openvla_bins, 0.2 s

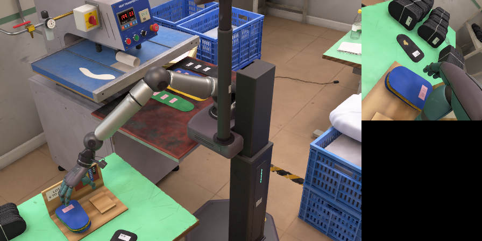R -407 304 1626, 5 81 58, -75 42 -52, 96, tips 15 -18 120, 21 111 121, 4 112 123, -13 112 119, -28 109 99. Base. Camera 1296, -5 -81 -58

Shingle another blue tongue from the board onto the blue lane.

129 129 129 128 128 128 255 128 128 128 128 128 128 128 128 128 128 128 128 128 128 128 128 128 128
